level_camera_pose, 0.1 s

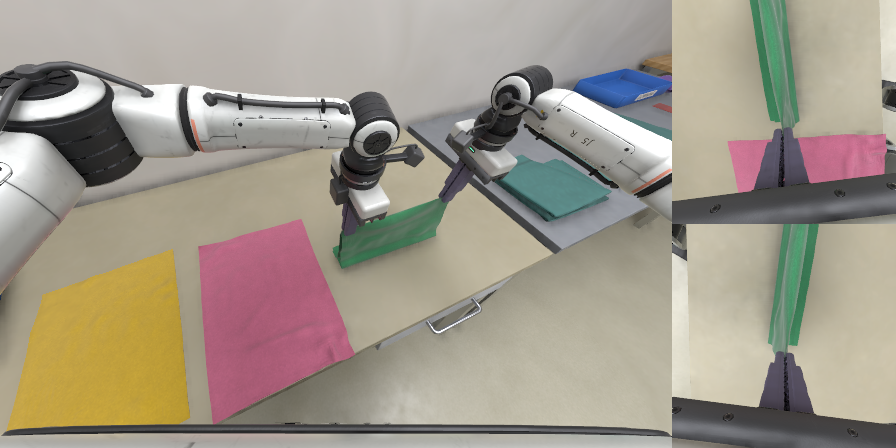R 269 415 439, -6 99 15, -38 -16 91, 2. L 28 415 337, -6 99 15, 38 16 -91, 3. Base. Head 0 50. Camera 1373, 0 77 64, 100 0 0
R567604360494599515462484591002 L507604334494599515538516409003 B500500500 E500500

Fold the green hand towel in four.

R569607355493598517463482591001 L509607329493598517538518409004
